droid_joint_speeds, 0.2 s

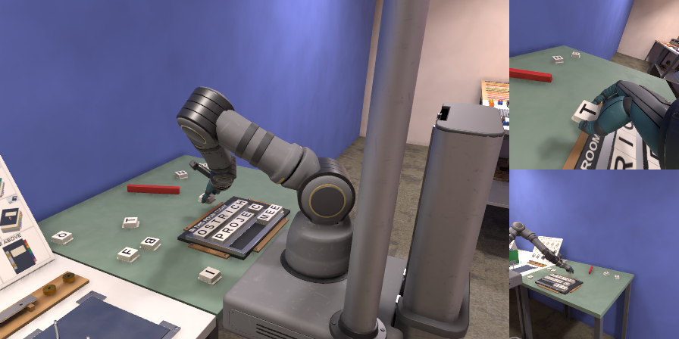R joints -24 57 -57 117 -32 -17 132, 489 -261 57, 54 2 -84, 4 -100 0, 19, tips 13 18 104, 13 60 105, 5 38 54. Torso joints 555. Base. Camera -136 708 587, 41 -84 -35, -89 -45 3

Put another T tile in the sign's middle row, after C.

[0.51, 0.09, -0.16, 0.19, -0.15, -0.64, -0.18, 0.95, -0.002, -0.026, 0.010, -0.004, 0.027, 0.011, 0.000, 0.000, 0.000, 0.001, 0.000, 0.000, 0.00]
